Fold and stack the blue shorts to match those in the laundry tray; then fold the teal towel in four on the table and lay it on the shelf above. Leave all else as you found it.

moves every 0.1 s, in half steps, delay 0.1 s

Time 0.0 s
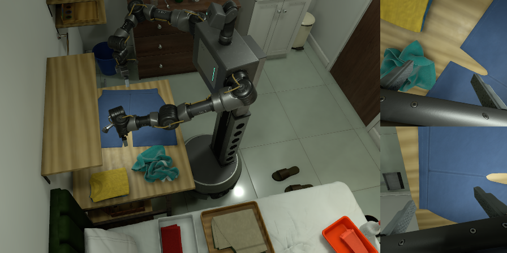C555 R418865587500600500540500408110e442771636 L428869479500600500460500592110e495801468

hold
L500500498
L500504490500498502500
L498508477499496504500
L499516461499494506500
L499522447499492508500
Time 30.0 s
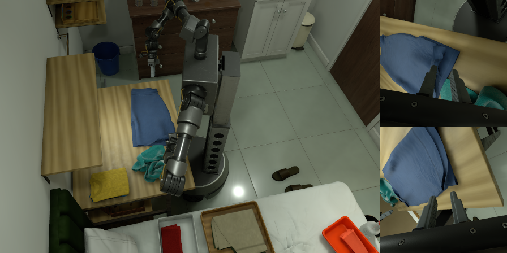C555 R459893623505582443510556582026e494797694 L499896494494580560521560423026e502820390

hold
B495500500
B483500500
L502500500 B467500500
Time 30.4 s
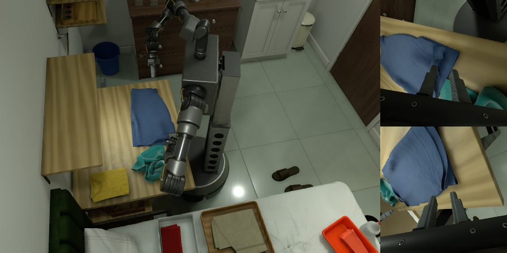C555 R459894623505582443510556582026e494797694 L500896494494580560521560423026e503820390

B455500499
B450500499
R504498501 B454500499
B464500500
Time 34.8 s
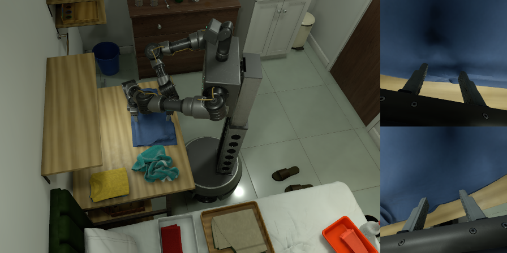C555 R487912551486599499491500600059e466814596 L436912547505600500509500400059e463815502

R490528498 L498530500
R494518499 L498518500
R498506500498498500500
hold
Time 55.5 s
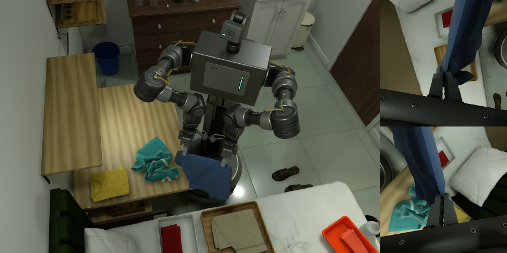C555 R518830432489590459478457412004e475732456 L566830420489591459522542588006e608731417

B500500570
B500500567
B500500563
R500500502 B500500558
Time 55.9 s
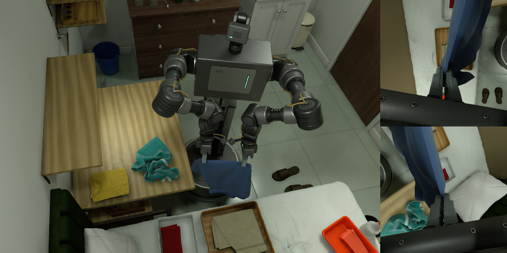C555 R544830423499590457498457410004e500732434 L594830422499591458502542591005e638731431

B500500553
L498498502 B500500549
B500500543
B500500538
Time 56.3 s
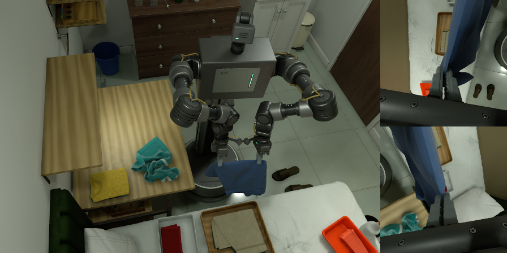C555 R560830420505590458511457410004e513732426 L609830426505591458489542590005e651731440

L498498500 B500500532
B500500527
B500500521
R496498499 B500500515
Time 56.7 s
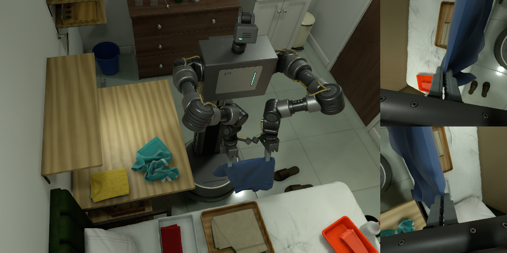C555 R571830420508590458519457412004e525732421 L619830430508591459481542589005e660731448

R496498501500502500500 L498498500 B500500508
hold
hold
R498500500
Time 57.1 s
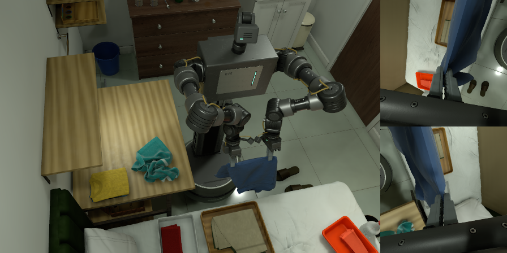C555 R573830420509590458520457412004e528732420 L621830431509591459479542588005e663731451

hold
hold
hold
hold
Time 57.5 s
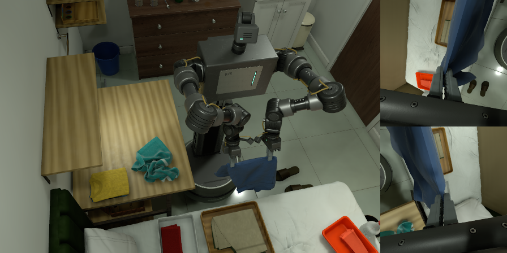C555 R573830420509590458520457412004e528732420 L621830431509591459479542588005e662731451

hold
L500500500
R500504500 L500504500
R500512500e500514500 L500512502e500512500
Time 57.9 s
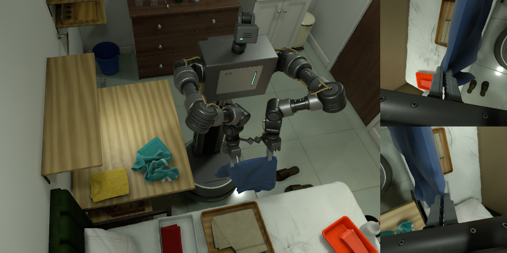C555 R573830420509590458520457412004e528732420 L621830431509591459479542588005e662731451

R500524502e500524500 L500522502e500522502
R500532502e500532502 L500532500e500532502
R500538500e500538502 L500538500e500538502
R500548500e500548500 L500546500e500546500
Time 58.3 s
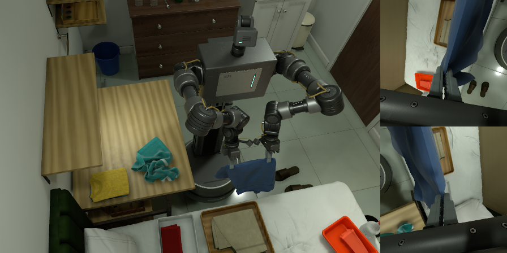C555 R573836420509590458520457412004e528736420 L621836431509591459479542588005e662736451

R500556500e502554498 L500554500e500554498
R500558500e503556496 L500558500e499556496
R500550500e500552498 L500552500e498550498
R498548500e500548498 L500546502e500548500
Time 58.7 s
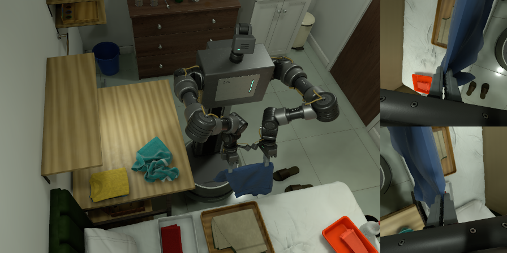C555 R573847420509591458520458412004e528747420 L621848431509591459479542588005e662747450

R498542502e500542500 L500540502e502542500
R500538502e500540500 L500538502e500538500
R500536502e500538500 L500536500e500536502
R500542500e500542500 L500542500e500542500
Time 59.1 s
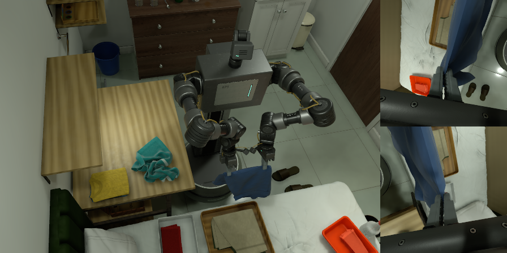C555 R573856420509590458520457412004e528756419 L621856431509591459479542588005e662756450

R500542500e500542500 L500540500e500542500
R500540500e500540500 L502540502e500540500
R500538502e500540500 L500538502e500538502
R500542502e500542500 L500542502e500542500
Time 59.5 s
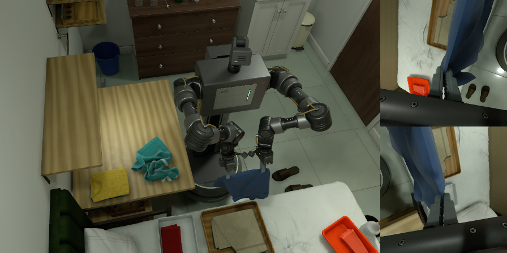C555 R573865420509590458520457412004e528765419 L621865431509591459479542588005e662765450

R500542502e500542500 L500542500e500542500
R500544500e500542500 L500542500e500542500
R500544500e500546500 L500544500e500544500
R500544500e500544500 L500544500e500544500
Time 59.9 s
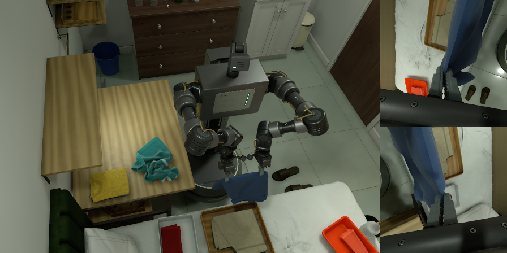C555 R573875420509590458520457412004e529776419 L621875431509591459479542588005e662776450

R500542500e500542500 L500542500e500542500
R500542500e500542500 L500540502e500540500
R500540500e500540500 L500538502e500538502
R498544502e500544500 L500542500e500542500
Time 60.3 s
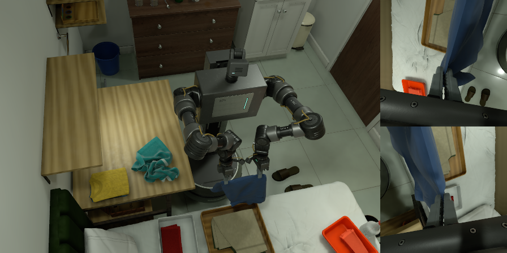C555 R573883420509590458520457412004e529783419 L621883431509591459479542588005e662783450

R498542502e500542500 L500542500e500542500
R500540500e500540500 L500540500e500540500
R500538500e500540500 L500538502e500538502
R500536502e498538502 L500536502e502538502
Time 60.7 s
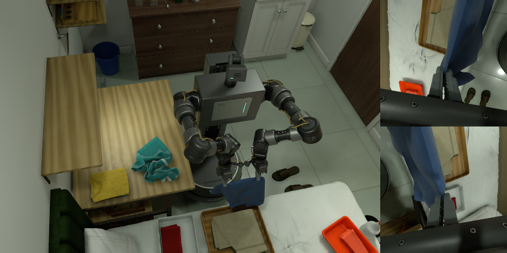C555 R573892420509590458520457412004e528794419 L621893431509591459479542588005e662794450

R500532502e495532503 L500530500e501532504
R500522500e497524504 L502522500e501522504
R500512500 L500512500
hold
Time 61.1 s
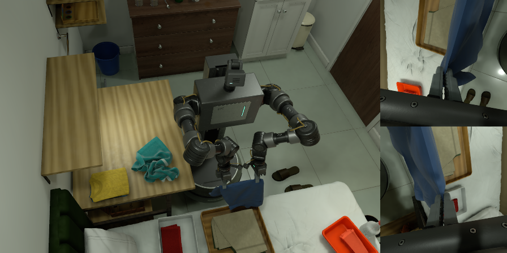C555 R573897420509590458520457412004e528798420 L621897431509591459479542588005e662798451

hold
hold
hold
hold
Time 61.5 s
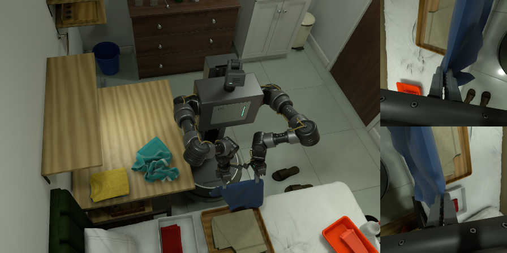C555 R573897420509590458520457412004e528799420 L621898431509591459479542588005e662799451

hold
hold
hold
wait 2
R503500486498500500500 L504498489498500500500
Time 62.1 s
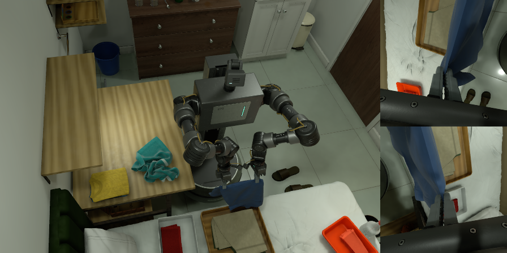C555 R573897420509590458520457412004e528799420 L621898431509591459479542588005e662799451

R505500472496500499500 L507498475496500499500
R508500455494498499500 L511500459494498499500
R512502445492498499500 L514502448492498497500
R513502439491498496500 L514502444491498496500
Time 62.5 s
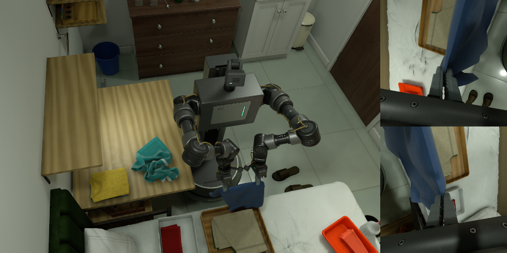C555 R574897415510589456520455413004e526800419 L622898426510590457479544587005e664800451

R513502439491498496500 L514502444490498498500
R513502439490498498500 L514502444490498498500
R515504440490498498500 L516502444488498498500
R515506440491498496500e493514495 L516504444489498496500e502512498
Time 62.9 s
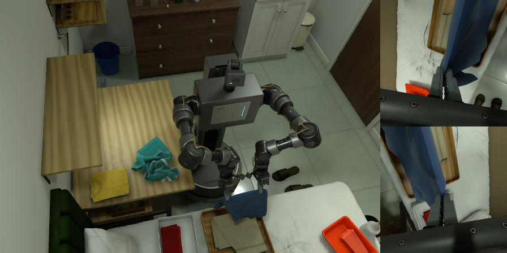C555 R577898402512586451520450416004e522804417 L625898414512587452479549584005e666803450

R513506439491498496500 L514504444491498496500e501514496
R513506441490498498500 L515504442491498496500e501514496
R515508442490498498500 L516506444490498498500e503516496
R517510442491498496500 L516508444490500498500e503518496
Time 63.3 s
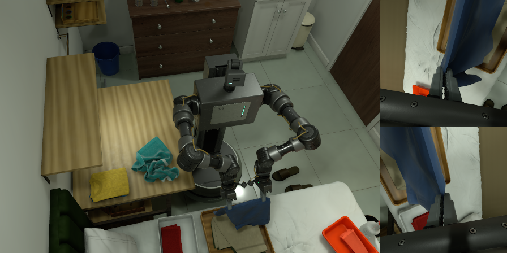C555 R580899389514583446520444420004e521807416 L628900402514583447479555581005e667807450

R515508442491498496500 L516508444490500498500e501520496
R515508442491498496500 L516508444488498498500e501520496
R515510442490498498500 L516508444489498496500
R517510440490498498500 L515510442489498496500
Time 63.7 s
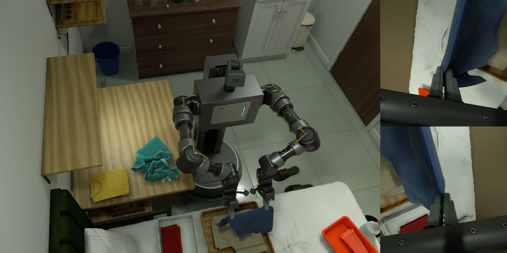C555 R583902377516579441520439423004e521812415 L631902390516579441479561577005e667810449

R517512442491498496500 L515510442490498498500
R517510442491498496500 L516510444490498498500
R516510444491500496500 L518510444490500498500
R518512444491500496500 L518512444491500496500e491524494
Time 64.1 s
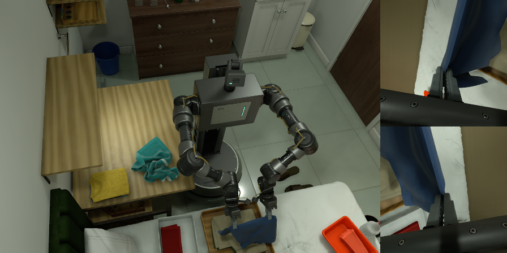C555 R586904365518575436520434428004e522817415 L634904378518575437480566572005e666816447

R519514442492500499500 L518512444490500498500e487518494
R517516442492500499500 L514512444492500499500e487528492
R516514444492500497500 L514516444492500499500e497544495
R516518448492500497500 L516518444492500497500e494550497
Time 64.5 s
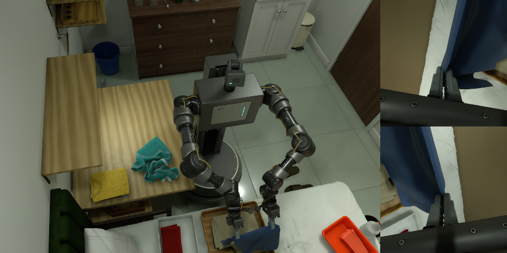C555 R589908351519571432519429432004e527824415 L638907365519571432481570569005e664823446

R518522448492498497500e522544502 L518522446491500496500e489544496
R517530452490498498500e518556503 L515526452490500498500e481538492
R513536460491500496500e517560505 L511536459490500498500e482550497
R508546477492500497500 L506544477492500499500e492558501
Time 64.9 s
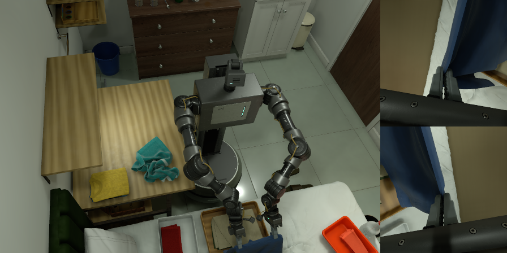C555 R592912342520567429519426435004e530831415 L641912355520567429482574565005e661830445

R503554494 L503554494494498499500
R498558510496500499500 L499558508
R497556518e495548505 L495558517
R493552527e483544503 L491552527
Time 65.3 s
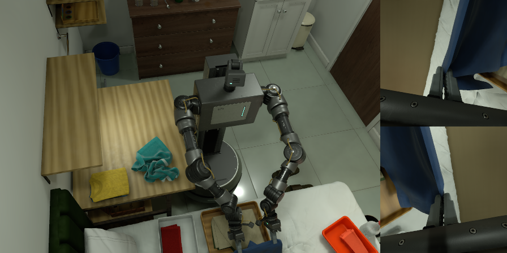C555 R593922339521565427518424438004e533841416 L642922353521565427482576562005e659841445

R490546535e482534501 L490546535
R486540542e482522499 L486540542
R486534546e478514498 L485534548
R484528552 L484528552
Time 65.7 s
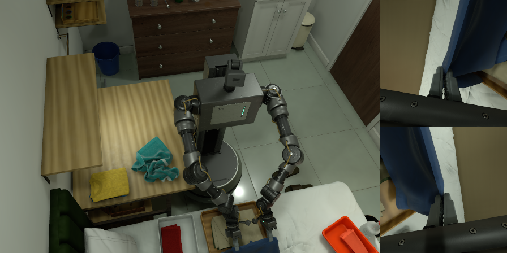C555 R591932346521564426517423438004e530848417 L640933359521565427482576562005e660847446

R484522552 L486522552
R488514543 L488514545
R490508531 L492508531
R495504517 L495504515
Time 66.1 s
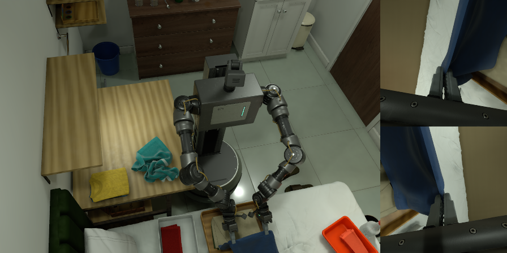C555 R589937356521564426517423438004e525850416 L637937369521565426482576562005e664849447

hold
hold
hold
R500498500
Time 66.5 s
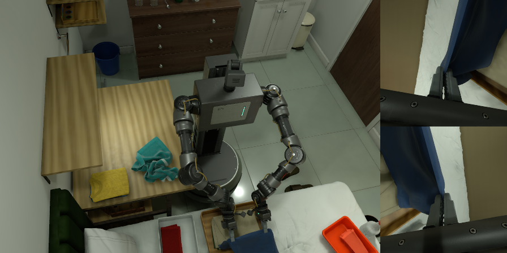C555 R588938358521564426517423438004e524850416 L636938371521565427482576562005e664849448

hold
hold
hold
hold
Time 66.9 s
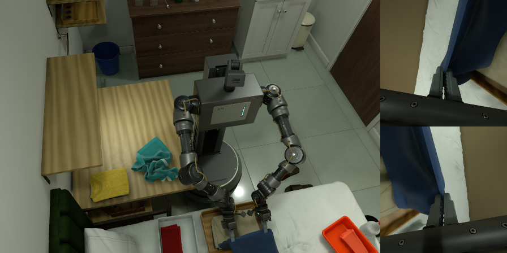C555 R588938358521564426517423438004e524850416 L636938371521565427482576562005e664849448

R496500511 L497500514
R491504525502500500500 L493504527
R489510541 L489510541e506504503
R486516546502502500500 L487516548502502500500e506504503
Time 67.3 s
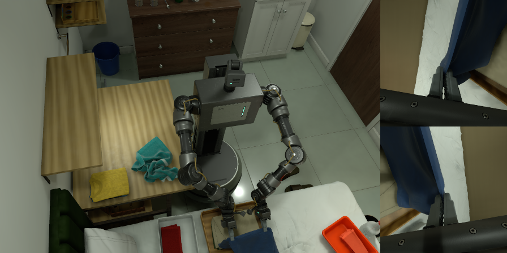C555 R587939360521565427518424438004e523850416 L635938374521565427482576562005e665850448

R485524550504502503500 L487524550
R485528548503502505500 L487530548502500502500
R486534544 L488534543501500504500
R487540540501502504500 L489540541501502504500
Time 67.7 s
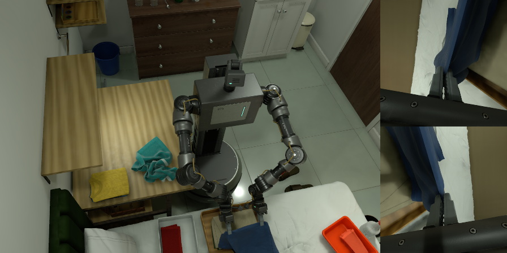C555 R585943370519566428518425436004e521852416 L633943383520566427482576563005e666852449

R487542536501502504500 L489542539501502504500
R491544539501502504500 L489544537e509538516
R489544537501502504500 L490542535501502504500
R489546537501502504500 L491544537501502504500
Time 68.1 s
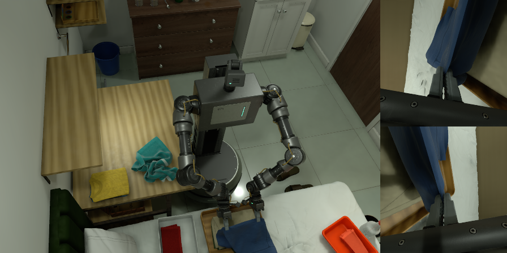C555 R582953379516568428519427435004e522860419 L630953392517567428481574564005e668860452

R487544536501502504500 L491544537501502504500e506532513
R489544539503502507500 L489544539503502505500e511538518
R489542537503502507500 L489544537503502507500e514540523
R492542535501502506500 L489544537501502506500e512540525
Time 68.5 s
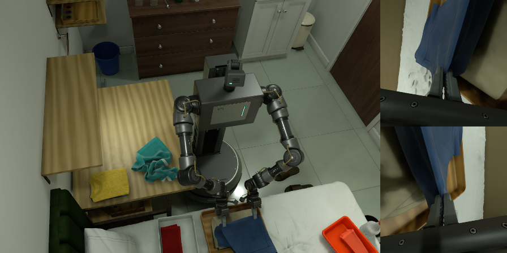C555 R580961385513569429521428434004e523865421 L629961399514569429480572566005e669865454

R490544535501502506500 L489544537501502506500e510540524
R489546537503502507500 L490544535503502507500e508538524
R488546534503502505500 L492546533503502507500e506538525
R490548535503502505500 L492548533503502505500e503542527
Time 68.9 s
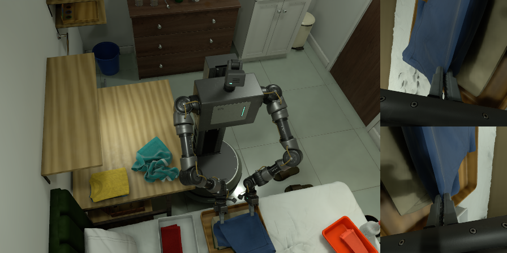C555 R578971394509571430523430432004e526874425 L626971407509571430477570568005e671876461

R490548531503502505500 L492548533503502505500e501544529
R491548529503502505500 L490548531504502503500e499544528
R492538523504500503500 L494538523e498534524
R495528517 L494530519502500502500e498526520
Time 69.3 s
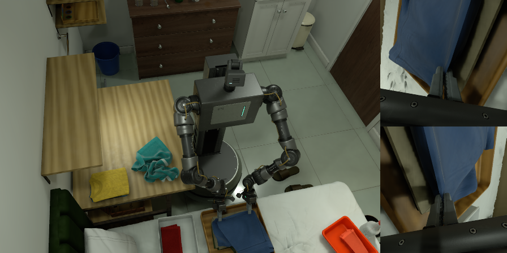C555 R576981400506573432524433430004e528881430 L625981413507572431476568569005e671884466

R497512508
L499510508
hold
hold
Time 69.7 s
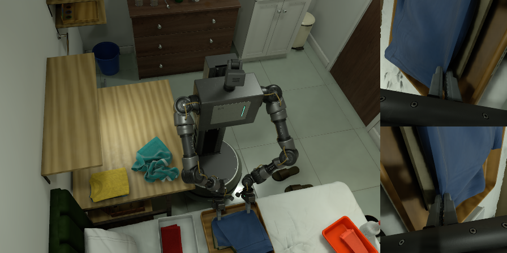C555 R576983401506573432525433430004e529881430 L624982414506571430475569568006e671885467

hold
R497500506504502503500 L498506512508502501500
R494498509 L495504517510502502500
R494500513 L494504521510502502500
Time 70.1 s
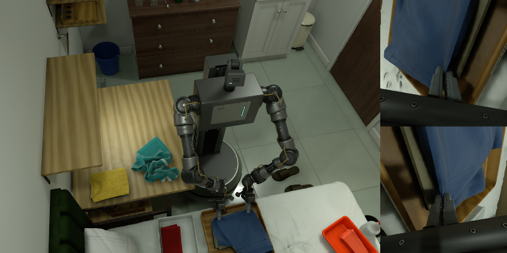C555 R576982402505573432524433430004e528881430 L624982415506573431476568570006e671885467

R493502515 L494506521
R495504515 L494508519
R496506513 L495508517
hold
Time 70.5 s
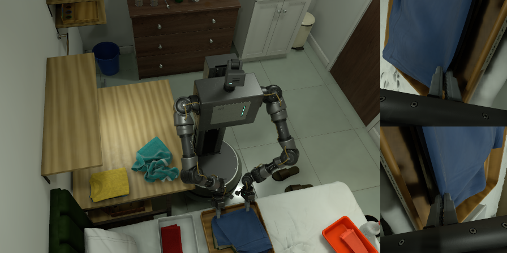C555 R575983405505574433525434429004e527882430 L623983418505574433475566571006e672885468

L498508510
hold
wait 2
R498496500502500500518 L497500508504500501516
R498490502502498500500 L496496509
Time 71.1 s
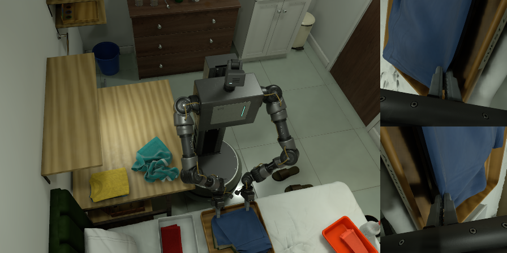C555 R575983405505574433524434429004e527882431 L623983418505574433476566571006e672886468

R498488502 L496496509502500500500
R499490504 L499492506
R497486514 L496486513
R494478523 L494478523
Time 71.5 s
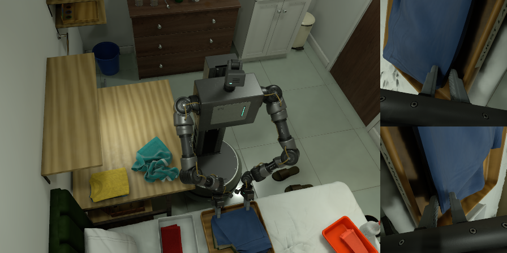C555 R574981406506574433525434429022e525881429 L623981420505574433475566571022e673885468

R490466533 L490466533
R489456539 L489454537
R488448543e447524511 L487444540
R488442543 L487442538
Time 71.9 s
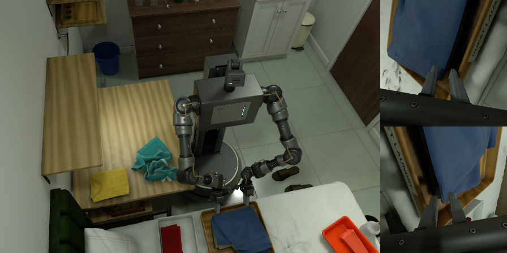C555 R572973413506574433525434429022e518883430 L621974427505574433475566571022e678882468

R490446533 L490448533e520490504
R492458523 L492458523e515494505
R496478513 L497476514e508498503
R497492506 Le502500502
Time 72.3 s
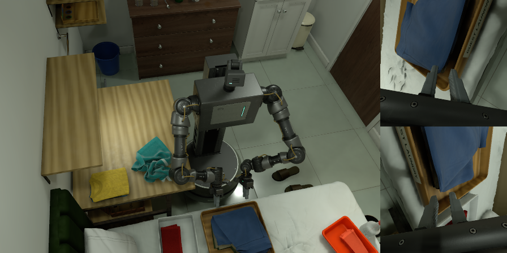C555 R571963419506574433525434429022e508892436 L619964433505574433475566571022e682881469

Le498500500
hold
L498500500
R500498500 L498498500e498498500
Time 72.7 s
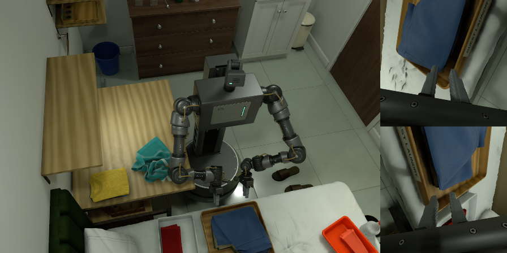C555 R570963419506574433525434429022e508892437 L619963433505574433475566571022e681881469

R500492500e502490498 L500492500e498492500
R500482500e500482500 L500482500e500484500
R500472500e500472500 L500472500e500474500
R500464500e500462500 L500464500e498464500
